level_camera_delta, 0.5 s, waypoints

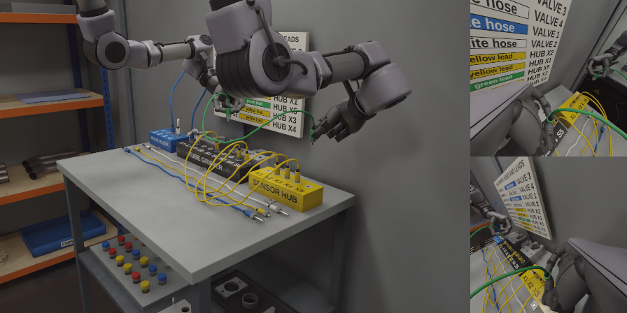R 185 243 880, -71 68 17, 33 11 94, 1, tips 13 34 108, 22 56 110, 5 45 63, -12 43 55, -28 40 51. L -16 243 1116, 2 68 -73, -97 -16 -17, 2, tips 14 -33 108, 22 -55 110, 5 -45 63, -12 -43 56, -28 -40 51. Base. Camera 1309, 0 32 95, 100 -1 0

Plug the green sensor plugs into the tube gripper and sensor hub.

R500582510500501499499t504512495i499486491m500500500r500500500l500499501 L508582500501499500498t503488495i499513491m500500499r500500500l500500500 B499500500
